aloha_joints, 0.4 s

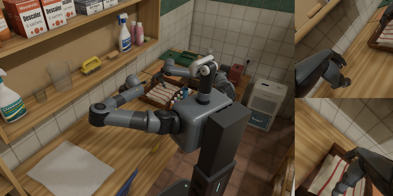R joints 53 55 -51 101 60 -70 31, 637 -163 964, -13 -6 -99, 92 37 -14, 96, tips 16 -13 122, 29 106 123, 6 107 125, -13 41 66. L joints 83 83 -82 135 57 -67 81, 538 159 1054, 1 1 -100, -100 0 -1, 42, tips 17 -17 124, 26 -76 125, 6 -76 125, -15 -76 121. Torso joints 663. Base. Camera -504 680 1969, 66 -42 -62, -55 -84 0
[1.450, 1.451, -1.435, 2.361, 0.999, -1.176, 1.406, 0.44, 0.017, -0.017, 0.124, 0.026, -0.076, 0.125, 0.006, -0.076, 0.125, -0.015, -0.076, 0.121, 0.922, 0.968, -0.884, 1.767, 1.050, -1.214, 0.537, 1.00, 0.016, -0.013, 0.122, 0.029, 0.106, 0.123, 0.006, 0.107, 0.125, -0.013, 0.041, 0.066, 0.663, 0.000, 0.000, 0.000]

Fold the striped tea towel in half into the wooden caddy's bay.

[1.451, 1.452, -1.435, 2.362, 1.000, -1.176, 1.406, 0.44, 0.017, -0.017, 0.124, 0.026, -0.076, 0.125, 0.006, -0.076, 0.125, -0.015, -0.076, 0.121, 0.941, 0.871, -0.929, 1.585, 1.078, -1.151, 0.384, 1.00, 0.017, -0.013, 0.123, 0.029, 0.106, 0.124, 0.006, 0.107, 0.124, -0.013, 0.041, 0.066, 0.663, 0.000, 0.000, 0.000]
